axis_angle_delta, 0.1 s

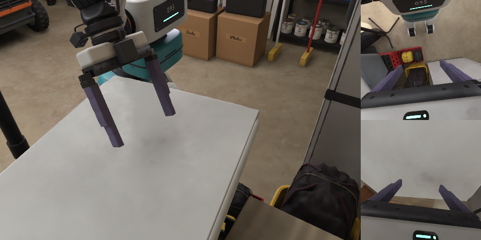R 515 -621 1086, 48 -16 -86, 14 98 -10, 128. L 372 -33 1155, 0 0 -100, 0 100 0, 128. Camera 832 -960 1478, -43 63 -64, 84 55 -3

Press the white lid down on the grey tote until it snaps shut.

right position: 0.0 -3.7 -1.0; rotation: 0.31 -0.42 -0.85 8.2
left position: 0.0 0.0 0.0; rotation: 0.83 0.56 0.00 0.1
